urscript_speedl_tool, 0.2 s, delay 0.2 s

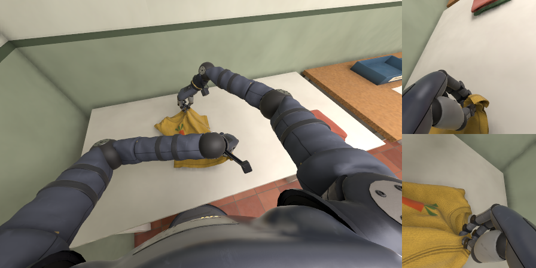R -75 514 519, 1 100 0, -100 1 -9, 0, tips 18 49 121, 26 58 126, 4 54 124, -13 51 121, -28 53 109. L 107 506 247, 0 100 0, -64 0 -77, 0, tips 16 -47 121, 19 -62 126, 4 -58 124, -13 -55 121, -28 -57 110. Base. Head -13 55. Camera 598, 0 82 57, 100 0 0

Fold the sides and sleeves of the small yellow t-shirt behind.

speedl(in_tool([-0.015, -0.046, -0.062, 0.00, 0.04, 0.09]), a=5) # right
rq_move(255) # right
set_thumb([0.000, 0.000, 0.000]) # right
set_index([0.000, 0.000, 0.000]) # right
set_middle([0.000, 0.000, 0.000]) # right
set_ring([0.000, 0.000, 0.000]) # right
set_little([0.000, 0.000, 0.000]) # right
speedl(in_tool([0.003, -0.004, -0.051, -0.03, -0.03, 0.04]), a=5) # left
rq_move(255) # left
set_thumb([0.000, 0.000, 0.000]) # left
set_index([0.000, 0.000, 0.000]) # left
set_middle([0.000, 0.000, 0.000]) # left
set_ring([0.000, 0.000, 0.000]) # left
set_little([0.000, 0.000, 0.000]) # left
set_base([0.000, 0.000, 0.00])
set_head([0.00, 0.00])
